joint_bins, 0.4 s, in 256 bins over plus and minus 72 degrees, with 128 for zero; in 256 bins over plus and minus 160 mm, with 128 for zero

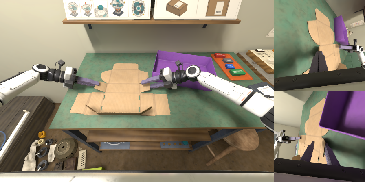R joints 55 38 -70 76 114 -43 17, 573 -54 36, 23 80 -55, -1 -56 -83, 40. L joints 58 47 -70 53 137 -67 -13, 580 240 33, 19 -82 -53, -1 -54 84, 2. Torso joints 353. Base. Head 0 52. Camera 145 0 515, 62 0 -78, 0 -100 0

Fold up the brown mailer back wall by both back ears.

127 127 128 126 128 128 127 80 128 128 128 128 128 128 128 0 128 128 128 128 128 128
